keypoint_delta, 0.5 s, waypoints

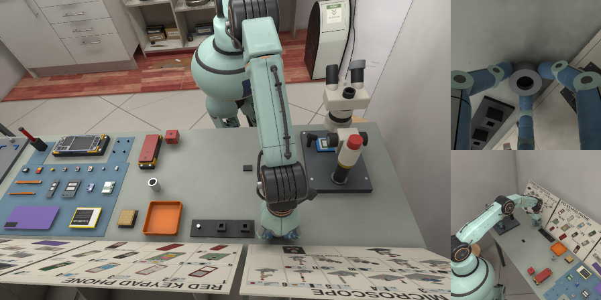R 54 675 240, 0 100 -1, -5 -1 -100, 35, tips 0 -26 147, 21 12 147, -22 13 147. Base. Camera 1514, -10 79 61, 99 13 0

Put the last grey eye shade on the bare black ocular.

R500500500499501482501501518t500510496i486492493m514493494 B500500500
